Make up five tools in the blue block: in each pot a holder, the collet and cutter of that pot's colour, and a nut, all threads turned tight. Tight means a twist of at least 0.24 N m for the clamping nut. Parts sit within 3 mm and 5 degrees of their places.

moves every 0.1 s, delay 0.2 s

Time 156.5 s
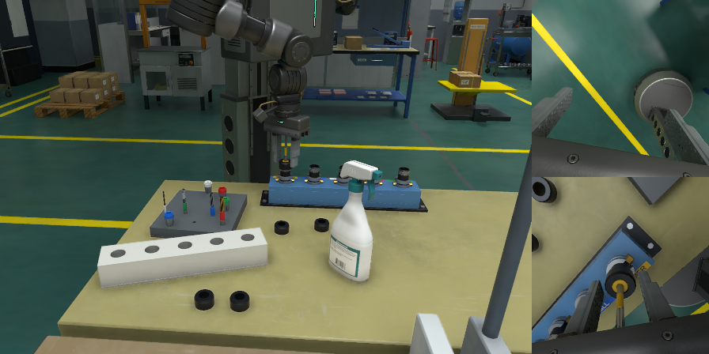C523 R516599506500600500411500546042e467503482 L664518635500600500421500439110e631437688

R500500500500441500500
R500499500500441500500
R500500500500442500500e500495500
R500500500500441499500
R500500500500441500500
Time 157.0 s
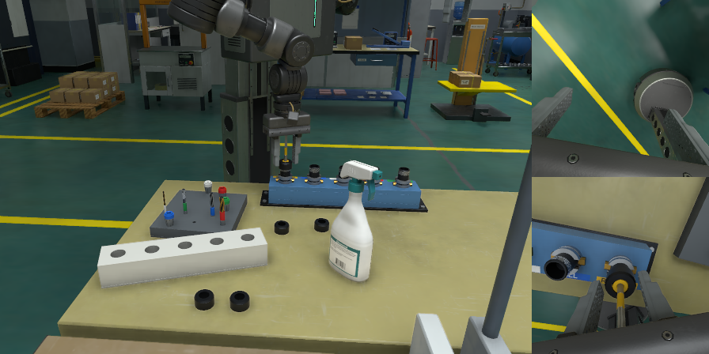C523 R515599506499600500415499447042e468501482 L664518635500600500421500439110e631437688

R499500500500441500500
R500500500500441500500e503494500
R500500500501440500500
R500499500500440500500
R500499500500441500500
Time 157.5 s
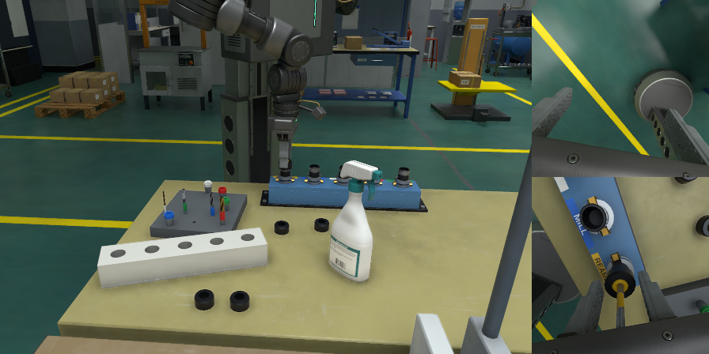C523 R515599506500600500500500400042e469499482 L664519635500600500421500439110e631437688

R500500501500441500500e503496500
R500500500500441500500
R500500500500441500500
R500500500500441500500e501497500
R500500500500443500500
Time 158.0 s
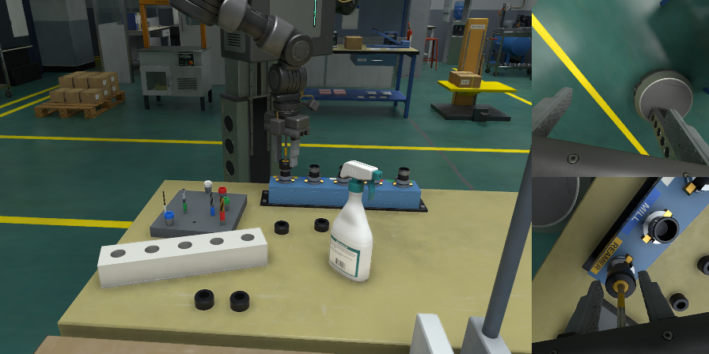C523 R515599506500600500586500449042e470498482 L664518635500600500421500439110e631436688

R500500500500454500500
R500500500500468500500
R500500500500483500500
hold
hold
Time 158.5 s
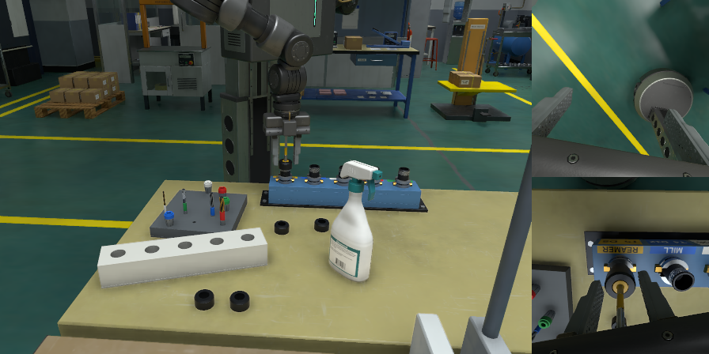C523 R516599506500600500597500524042e470497482 L664518635500600500421500439110e631436688

R500500500500500500482
hold
hold
hold
hold
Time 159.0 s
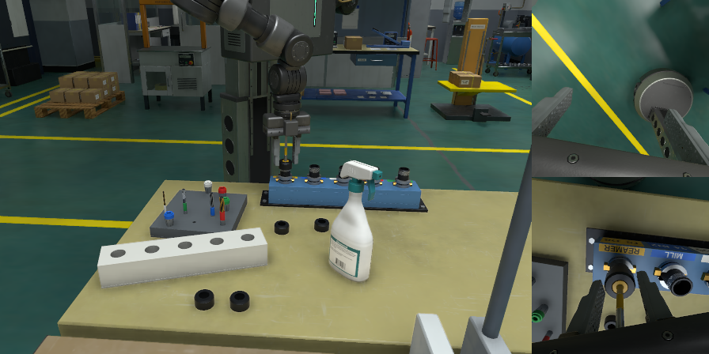C523 R516599506500600500596500526035e470497482 L664518635500600500421500439110e631436688

hold
hold
hold
R500500500500516500500e501498500
R500500500500531500500 Le499499499
R500500500500536501500
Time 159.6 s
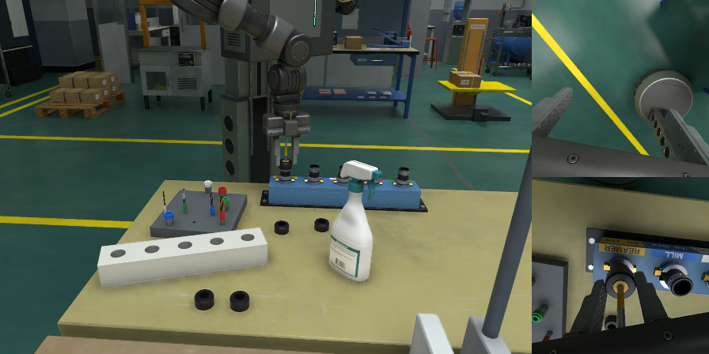C523 R516599506500600500598500520034e470497482 L664518635500600500421500439110e632436688

R500500500500533500500
R500500500500527500500
R500500500500522500500e500498500
R500500500501516500500
R500500500501511500500
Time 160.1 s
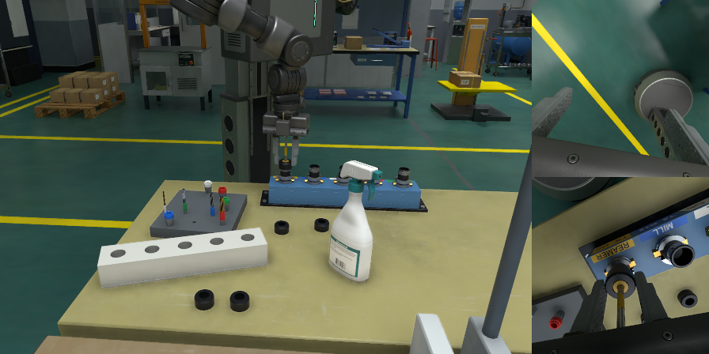C523 R516599506500600500596500471034e470498482 L664518635500600500421500439110e631436687

R500500500500506500500
hold
hold
R500500500500523501500
R500500500500546501500
